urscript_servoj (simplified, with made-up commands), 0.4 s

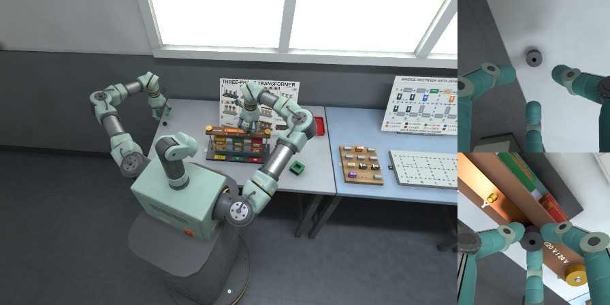R joints 114 18 -108 91 -97 96 -89, 508 -54 202, 0 0 -100, 62 -79 0, 18, tips 0 -19 146, 14 8 146, -14 9 146. L joints 109 63 -122 83 -106 91 -67, 498 486 90, 0 0 -100, 56 -83 0, 43, tips 0 29 147, 25 -15 147, -26 -15 146. Torso joints 317. Base. Camera -287 -358 1175, 52 28 -81, 43 -90 -3
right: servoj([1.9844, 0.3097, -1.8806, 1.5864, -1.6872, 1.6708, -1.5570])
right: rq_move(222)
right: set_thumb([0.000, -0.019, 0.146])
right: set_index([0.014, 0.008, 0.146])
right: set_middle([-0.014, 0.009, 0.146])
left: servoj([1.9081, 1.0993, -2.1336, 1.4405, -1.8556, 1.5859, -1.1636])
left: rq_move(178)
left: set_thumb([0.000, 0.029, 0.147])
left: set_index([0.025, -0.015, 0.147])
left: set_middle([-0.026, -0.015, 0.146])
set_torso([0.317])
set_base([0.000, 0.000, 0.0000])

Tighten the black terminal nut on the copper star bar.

right: servoj([1.9640, 0.3172, -1.8429, 1.5948, -1.7274, 1.7051, -0.5013])
right: rq_move(248)
right: set_thumb([0.000, -0.006, 0.141])
right: set_index([-0.001, -0.001, 0.138])
right: set_middle([0.001, 0.000, 0.137])
left: rq_move(179)
left: set_thumb([0.000, 0.029, 0.146])
left: set_index([0.025, -0.014, 0.146])
left: set_middle([-0.025, -0.015, 0.147])
